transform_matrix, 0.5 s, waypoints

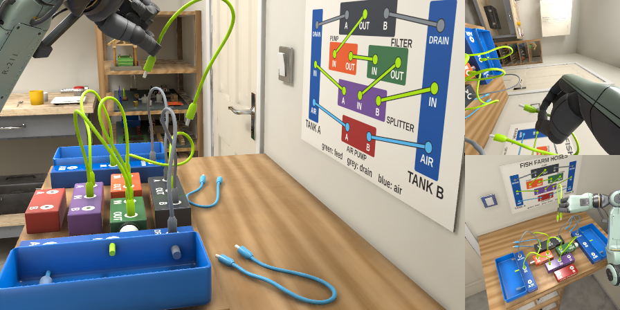R 703 35 334, 75 31 -58, -10 93 36, 0, tips 22 47 130, 25 63 132, 8 54 75, -14 52 67. Base. Camera 631 -834 371, 22 94 -25, 97 -23 0
matrix: -0.652 -0.097 0.752 0.703 0.217 0.926 0.308 0.035 -0.727 0.364 -0.582 0.334; gripper: 0.000; thumb: 0.022 0.047 0.130; index: 0.025 0.063 0.132; middle: 0.008 0.054 0.075; ring: -0.014 0.052 0.067
base: 0.000 0.000 0.000

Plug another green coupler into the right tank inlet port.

matrix: -0.494 -0.334 0.802 0.652 0.026 0.917 0.398 -0.055 -0.869 0.218 -0.444 0.321; thumb: 0.027 0.072 0.113; index: 0.031 0.039 0.112; ring: -0.014 0.052 0.068
